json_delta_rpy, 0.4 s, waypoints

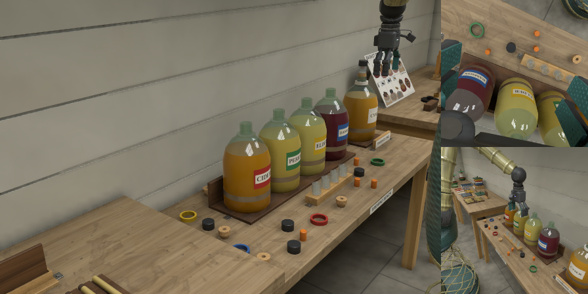R 477 -520 423, 0 0 -100, 0 100 0, 112. Base. Camera 26 1119 770, 55 -75 -36, -81 -58 -3

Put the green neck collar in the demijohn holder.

{"arm": {"position": {"x": -2.1, "y": -0.1, "z": 0.7}, "rotation": {"roll": 0.0, "pitch": -0.1, "yaw": 0.0}}, "base": {"forward": 21.4, "left": 0.0, "turn_left": 0.0}}
